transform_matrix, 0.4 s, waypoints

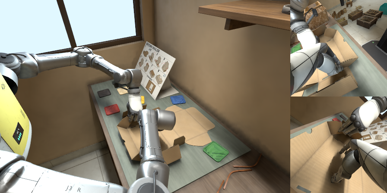R 593 -27 26, 0 0 -100, 0 100 0, 60, tips 10 -1 134, 16 103 136, 7 47 80, -11 43 71. L 535 98 72, -22 20 -96, 4 98 19, 0, tips 17 -41 134, 18 -54 135, 7 -47 71, -11 -44 62. Base. Camera 362 -557 690, 31 76 -58, 91 -42 -6
right matrix: -1.000 -0.002 0.001 0.593 -0.002 1.000 0.001 -0.027 -0.001 0.001 -1.000 0.026; gripper: 0.060; thumb: 0.010 -0.001 0.134; index: 0.016 0.103 0.136; middle: 0.007 0.047 0.080; ring: -0.011 0.043 0.071
left matrix: -0.975 0.040 -0.217 0.535 -0.004 0.980 0.198 0.098 0.220 0.194 -0.956 0.072; gripper: 0.000; thumb: 0.017 -0.041 0.134; index: 0.018 -0.054 0.135; middle: 0.007 -0.047 0.071; ring: -0.011 -0.044 0.062
base: 0.000 0.000 0.000

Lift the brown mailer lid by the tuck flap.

right matrix: -1.000 -0.006 -0.003 0.593 -0.006 1.000 -0.001 -0.028 0.003 -0.001 -1.000 0.020; gripper: 0.020; thumb: 0.011 0.024 0.135; index: 0.017 0.078 0.137; middle: 0.007 0.047 0.075; ring: -0.011 0.044 0.066
left matrix: -0.978 0.039 -0.207 0.522 -0.004 0.979 0.203 0.100 0.210 0.200 -0.957 0.076; thumb: 0.021 -0.076 0.117; index: 0.025 -0.023 0.116; middle: 0.007 -0.048 0.068; ring: -0.011 -0.046 0.060
